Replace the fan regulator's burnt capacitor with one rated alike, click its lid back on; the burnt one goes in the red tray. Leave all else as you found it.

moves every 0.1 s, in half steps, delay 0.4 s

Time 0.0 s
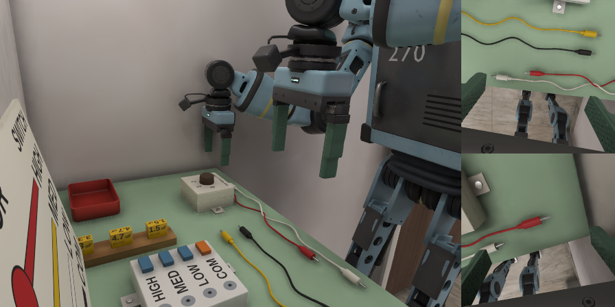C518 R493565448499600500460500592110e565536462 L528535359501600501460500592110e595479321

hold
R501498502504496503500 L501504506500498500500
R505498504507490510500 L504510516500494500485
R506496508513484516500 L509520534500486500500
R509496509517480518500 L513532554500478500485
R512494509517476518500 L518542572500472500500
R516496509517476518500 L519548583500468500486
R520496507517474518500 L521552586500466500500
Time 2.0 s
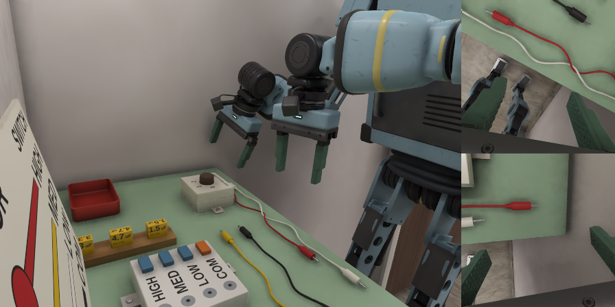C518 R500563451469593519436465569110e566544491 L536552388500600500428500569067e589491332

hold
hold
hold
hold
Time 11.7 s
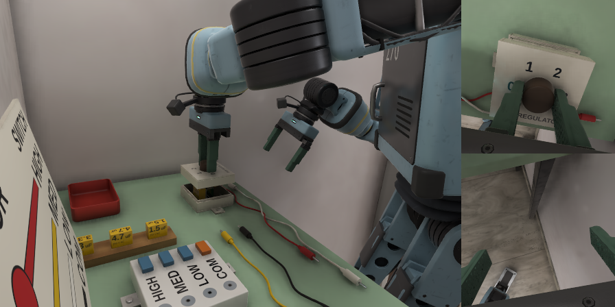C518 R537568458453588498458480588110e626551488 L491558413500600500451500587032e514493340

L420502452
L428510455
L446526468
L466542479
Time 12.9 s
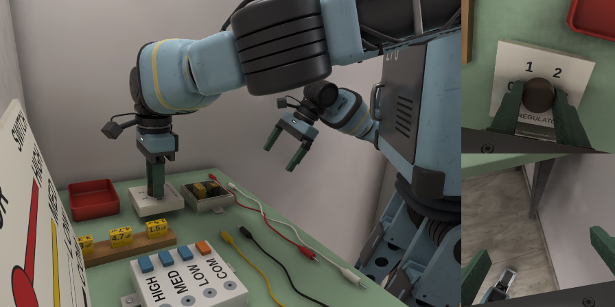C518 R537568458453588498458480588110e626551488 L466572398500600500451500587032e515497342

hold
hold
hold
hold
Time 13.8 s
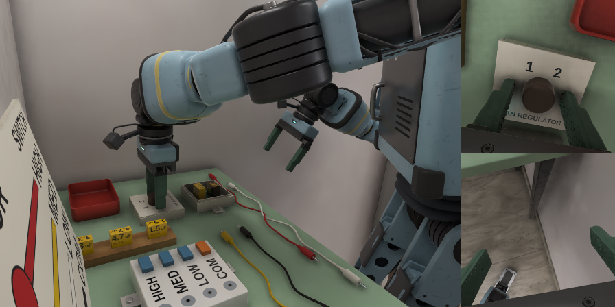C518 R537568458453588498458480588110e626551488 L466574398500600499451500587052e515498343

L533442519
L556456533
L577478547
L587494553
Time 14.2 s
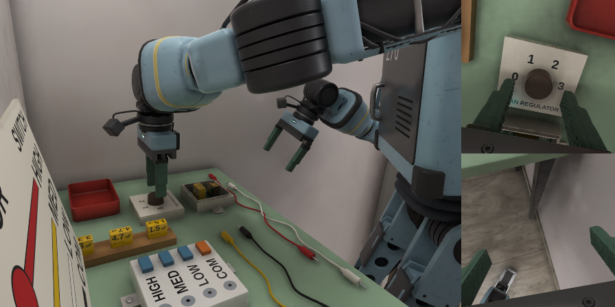C518 R537568458453588498458480588110e626551488 L468563399500600500450500587046e514493340

L583508549502500499500
L566516539
L540526524
L515528510
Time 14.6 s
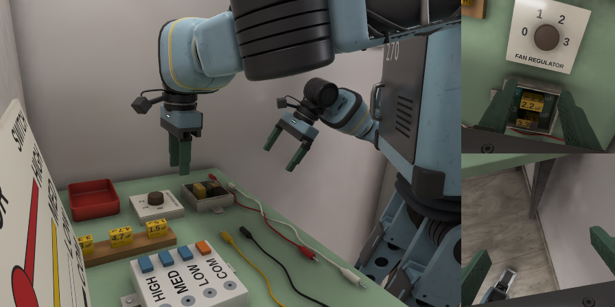C518 R537568458453588498458480588110e626551488 L482558408500600500451500587046e514492338

L501518502
L500508500
hold
hold
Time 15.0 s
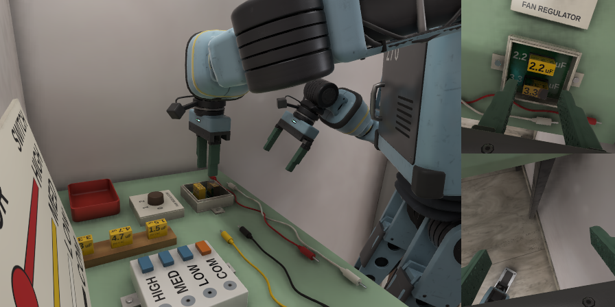C518 R537568459453588498458480588110e626551488 L492563413500600500450500587046e515496340

L506504503
L513512507
L519524510498502501500
L519534510
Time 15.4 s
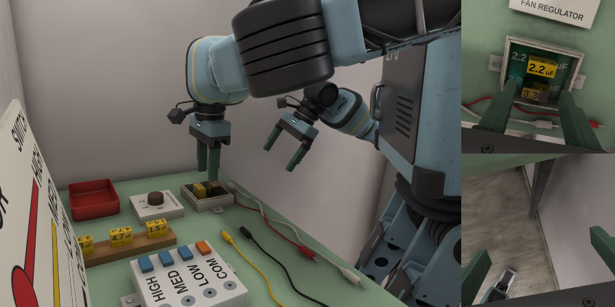C518 R537568458453588498458480588110e626551488 L492564413500600501450500587046e515496340

L513536507
L506532503
L500524500
L499516498
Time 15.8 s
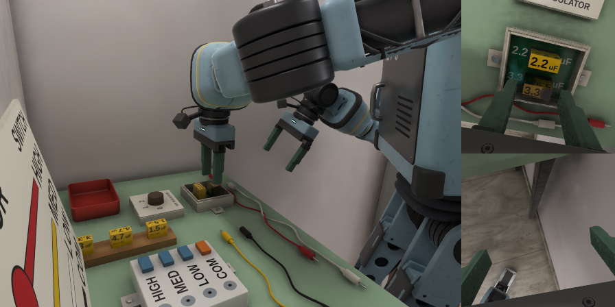C518 R537568458453588498458480588110e626551488 L495569415500600500451500587046e516499342

L500508500
hold
hold
L500500500500500500460
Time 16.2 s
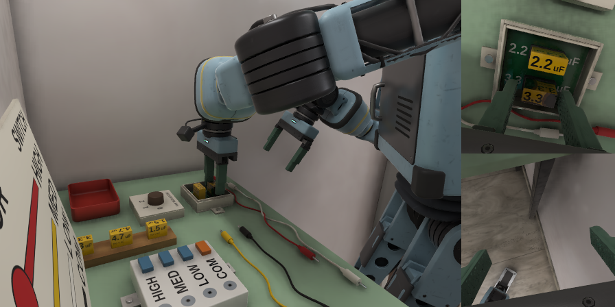C518 R537568458453588498458480588110e626551488 L496574415500600500451500587046e517501343

L500500500500500500460
L500500500500500500463
hold
hold
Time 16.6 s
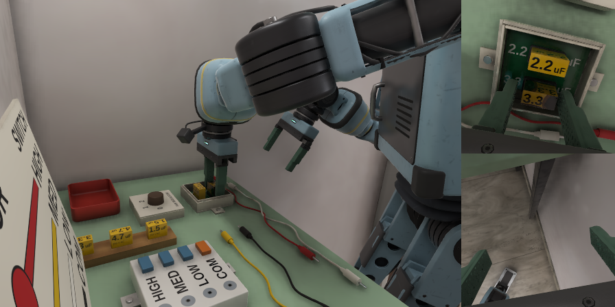C518 R537568458453588498458480588110e626551488 L496574416500600500451500587037e517501343

hold
L500488500
L500472500
L497450499503496501500
L492436498504492503500
L472436495505488504500
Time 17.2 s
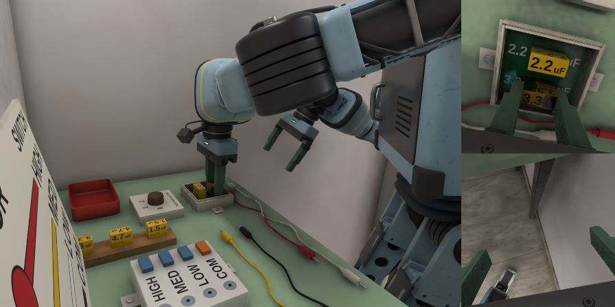C518 R537568458453588498458480588110e626551488 L496574416500600500451500587033e516501343

L452450487506486506500
L425472479506482508500
L404488474508478511500
L394498468510476510500
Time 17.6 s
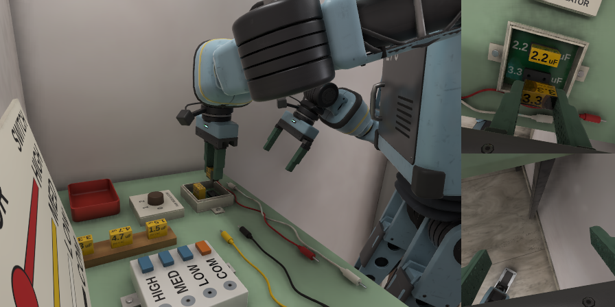C518 R537568458453588498458480588110e626551488 L493562415498600502447497585033e515495340

L392498467510476510500
L393500469508478511500
L391498470509478513500
L391500470509478513500
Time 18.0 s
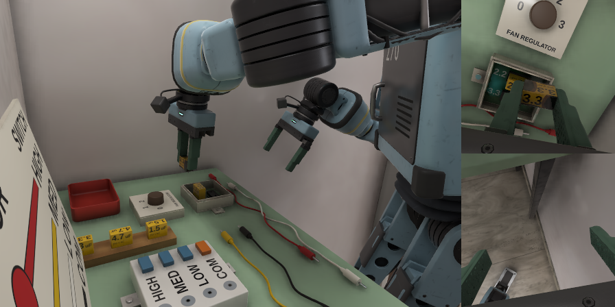C518 R537568458453588498458480588110e626551488 L472558409490599508433487573033e514493337

L394500471508478511500
L406504473508478511500
L422510478507482510500
L452520487506488506500
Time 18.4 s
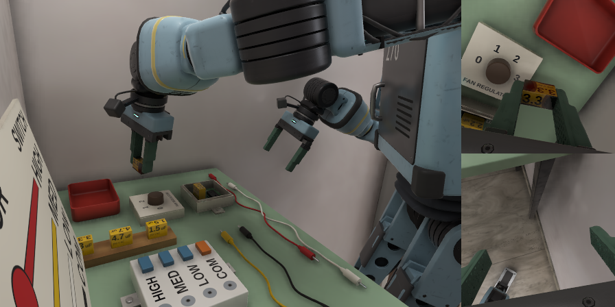C518 R537568458453588498458480588110e626551488 L451558403481598512424478562033e514492341

L480526497503494505500
L496520500
hold
L500500500500498500500
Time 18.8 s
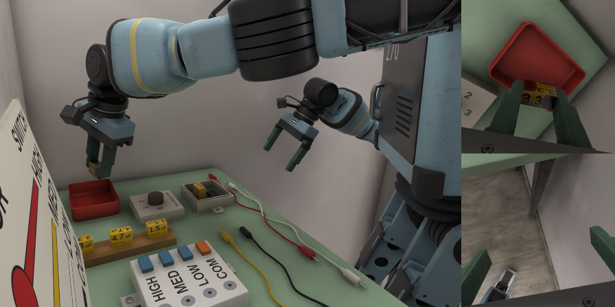C518 R537568458453588498458480588110e626551488 L435560398474596514418471550033e513493350

hold
hold
L502508504
L501518506500502500500
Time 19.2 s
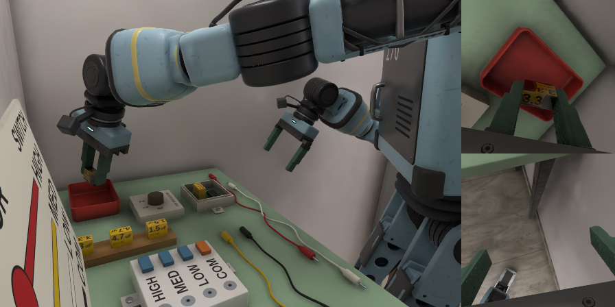C518 R537568458453588498458480588110e626551488 L434562398472595514418469549033e514494351

L501532506
L500540504
L501540502
L501534502
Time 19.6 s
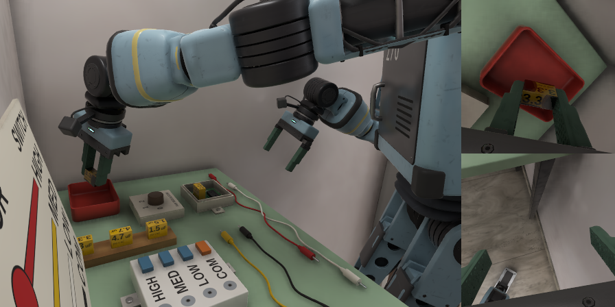C518 R537568458453588498458480588110e626551488 L434565399473595514418469549033e514495353

L500524500
L500518500
hold
L500502500
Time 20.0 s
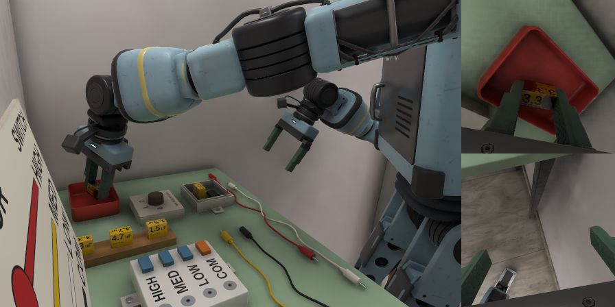C518 R537568458453588498458480588110e626551488 L434573399473595514418469549033e516498358

hold
hold
L500500500500500500510
hold
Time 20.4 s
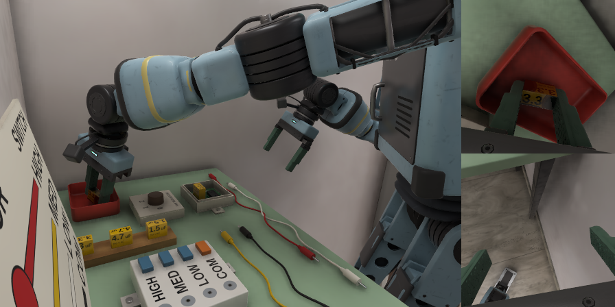C518 R537568458453588498458480588110e626551488 L434574399472595514418469549033e516499361

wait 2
L500494500
L500482500
L499464498499496498500
L501450497500488496500
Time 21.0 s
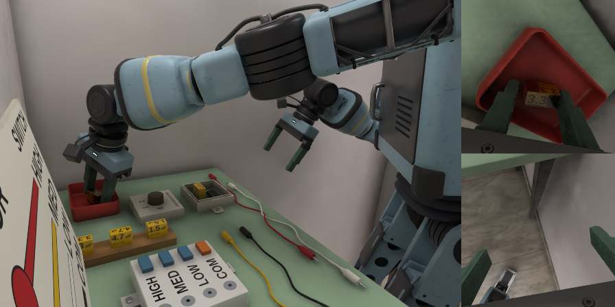C518 R537568458453588498458480588110e626551488 L434574399472595514418469549043e516499361

L506444490501478493503
L511448478502472490500
L517460464502466490500
L522476452501464488500
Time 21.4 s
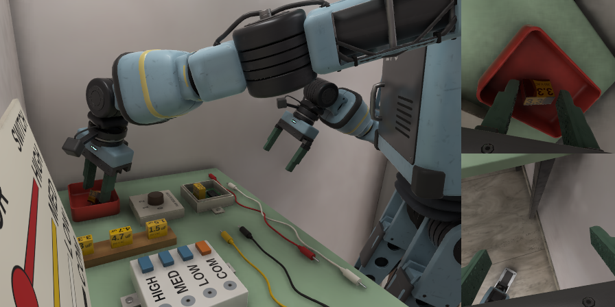C518 R537568458453588498458480588110e626551488 L434569399473595513417470547043e515496356

L525490446501466488500
L524496444501466488500
L526500443501466488500
L527502445501466488500
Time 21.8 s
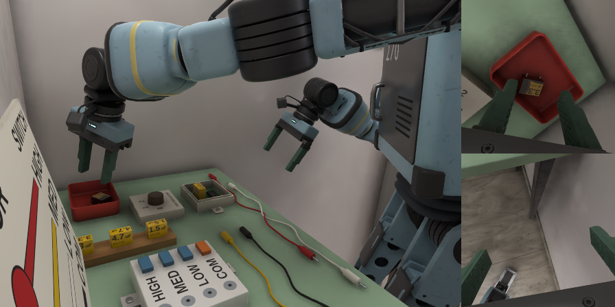C518 R537568458453588498458480588110e626551488 L438559392478597507406477524046e513492346

L527502445501464488500
L526500443501464488500
L528500442501466488500
L527500445502466490500
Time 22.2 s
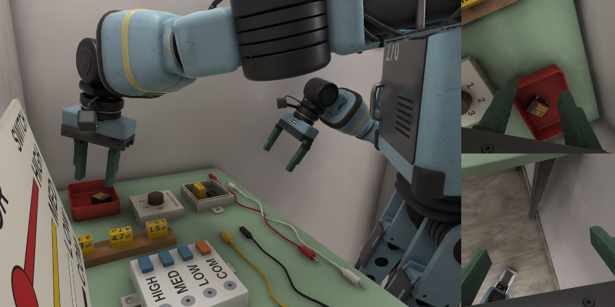C518 R537568458453588498458480588110e626551488 L442558381484599503401484502046e514492335

L526504447501466488500
L524510448501466488500
L521518459500470491500
L513526477501478493500
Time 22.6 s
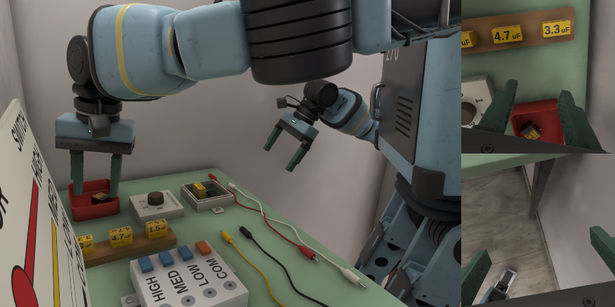C518 R537568458453588498458480588110e626551488 L449558367492600500404493473046e517492325

L505522493500488496500
hold
hold
L500500500500500500500
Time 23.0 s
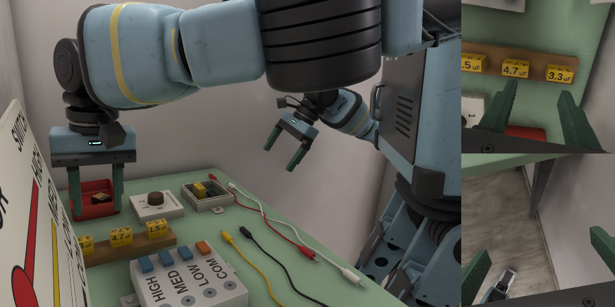C518 R537568458453588498458480588110e626551488 L453561359499600500411499454046e519493320

hold
L495504498499500503500
L486508496498500505500
L476516490496500509500
L464526483493500513500
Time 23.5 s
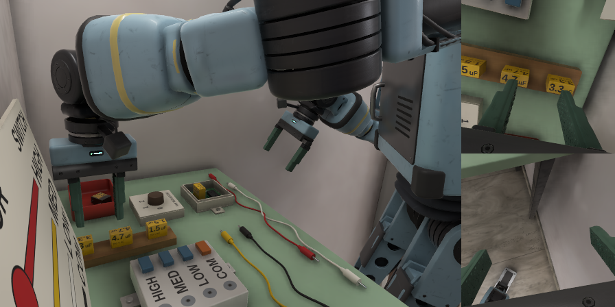C518 R537568458453588498458480588110e626551488 L453563359500600500413500451046e519494321

L467534486493500513500
L482538492
L495534498
L499524498
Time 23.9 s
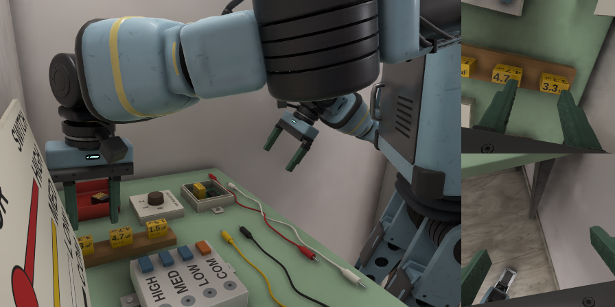C518 R537568458453588498458480588110e626551488 L449566357495600497413495451046e518495323

L500514500
hold
L500502500
L500500500500500500460
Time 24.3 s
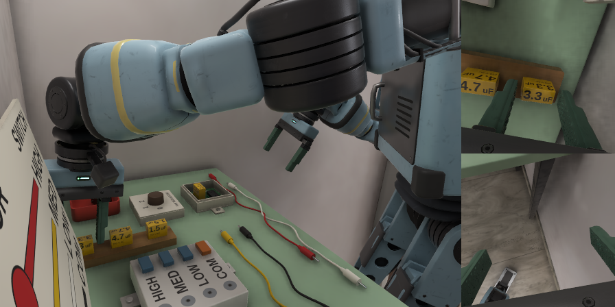C518 R537568458453588498458480588110e626551488 L446574356491599495413490451046e518498327

L500500500500500500460
L500500500500500500460
L500500500500500500490
L500502500500500500490
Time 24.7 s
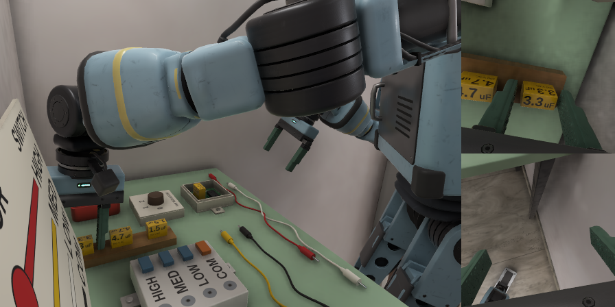C518 R537568458453588498458480588110e626551488 L446574356491599495413490451043e518498327

L500502500500500500490
L500502500500500500490
hold
hold
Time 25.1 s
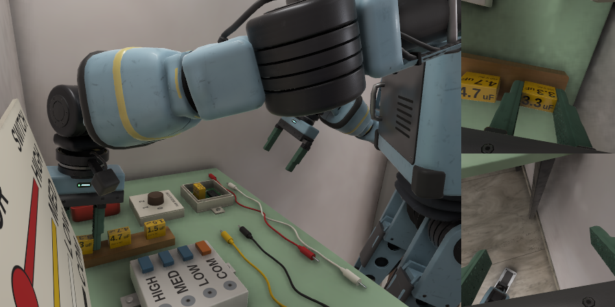C518 R537568458453588498458480588110e626551488 L446574356491599495413490451033e518498327

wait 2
L500488500
L501472502500502500500
L502448504500510500500
L507438510499520498500
L519444522499528498500
L532462538500534496500
L540480549500538496500
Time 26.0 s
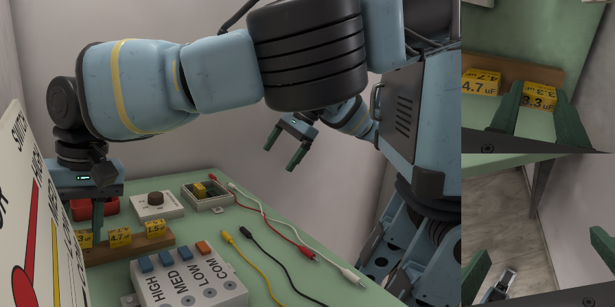C518 R537568458453588498458480588110e626551488 L446567356491599495411490456033e518495324

L544492556498538496500
L546500557498538496500
L545502555500538496500
L545502555500538496500
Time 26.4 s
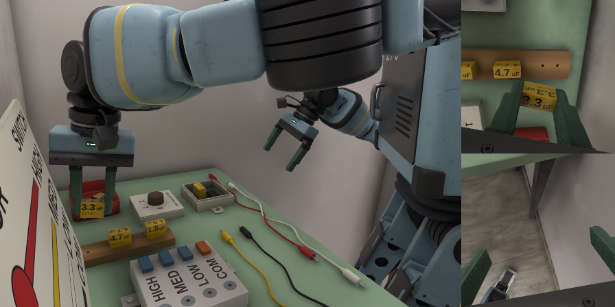C518 R537568458453588498458480588110e626551488 L453559365492600497402491480033e518492320

L546502557501538497500
L546500557499538498500
L546500557498538496500
L545500558500538496500
